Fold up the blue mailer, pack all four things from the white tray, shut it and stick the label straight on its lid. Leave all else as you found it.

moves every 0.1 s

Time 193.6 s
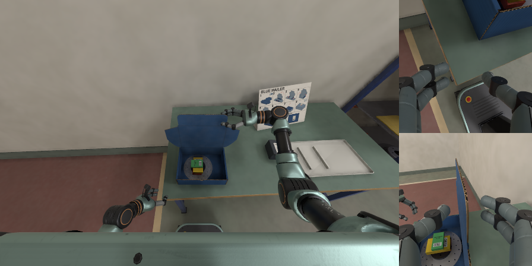C551 R535616364403521512512500599042t500470645i512529646m488529647e586615278 L456678295535579550590486460045t500531645i512470647m488470647e429613187 E500552

R501499498 L519445548517511496500
L520443546518513496500
L520443543518515496500
L519444544519518497500
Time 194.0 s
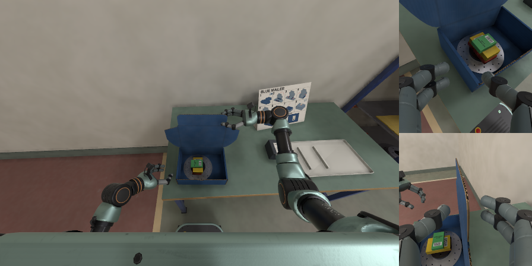C551 R535616364403521512512500599042t500470645i512529646m488529647e585615279 L464657313548565560581494442045t500531645i512470647m488470647e425619199 E500552

L517447547519521498500
L508460552517523498500
L492485557511522499500
L477503558505518498500
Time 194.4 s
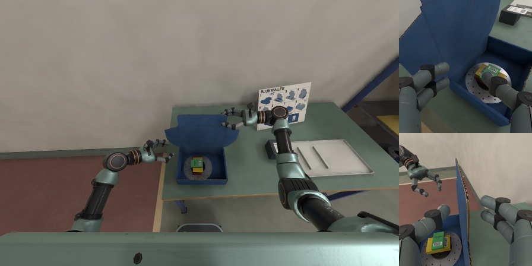C551 R535616364403521512512500599042t500470645i512529646m488529647e586615278 L467641335568550554558508419045t500531645i512470647m488470647e417625226 E500552

L466511551501511496500
L460516545499506495500
L465517538499502492500
L476515533500498488500
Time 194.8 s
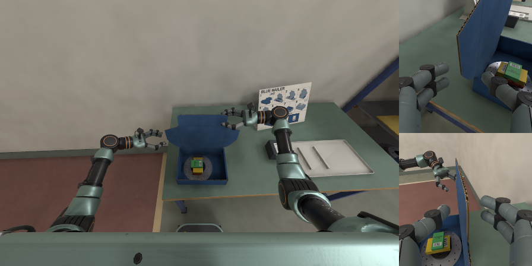C551 R535616363403522512512500599042t500470645i512529646m488529647e586615278 L451648357579542546549502413045t500531645i512470647m488470647e412621249 E500552

L501512519502497489500
L525508506504497491500
L533505499504496493500
R501499498 L528503497503497494500
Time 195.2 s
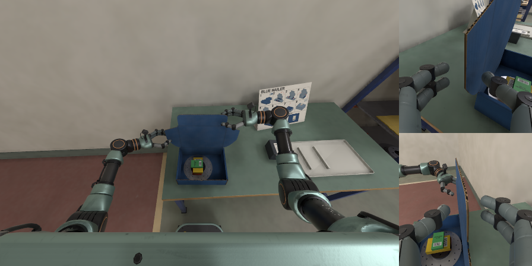C551 R535616363403521512512500599042t500470645i512529646m488529647e586615278 L459651361581528551553500415045t500531645i512470647m488470647e419623253 E500552

L516502497502498496500
L506501499
hold
hold
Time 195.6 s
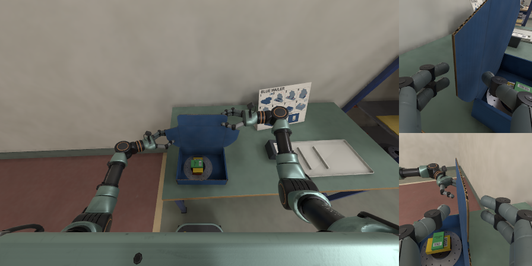C551 R535616363403521512512500599042t500470645i512529646m488529647e586615278 L462651361581526552554499416045t500531645i512470647m488470647e423625252 E500552

hold
hold
L500498498
R500498497 L500498497
hold
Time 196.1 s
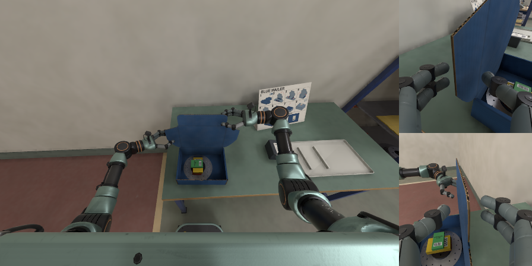C551 R535616363403521512512500599042t500470645i512529646m488529647e586616278 L462651360581526552554499416045t500531645i512470647m488470647e422625251 E500552

hold
hold
Rt500504501i500496501m500495500
hold
R500499499t500504500i500496500m500495500
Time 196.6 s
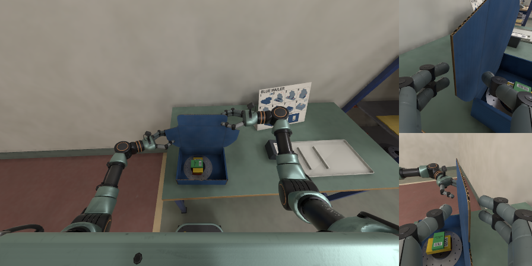C551 R535616363403521512512500599036t500473646i512526647m488526647e586616277 L462651360581526552554499416045t500531645i512470647m488470647e422625251 E500552

Rt500506500i500494500m500494500
Rt500506500i500494500m500495500
Rt500505500m500494500
Rt500505500i500494500m500494500
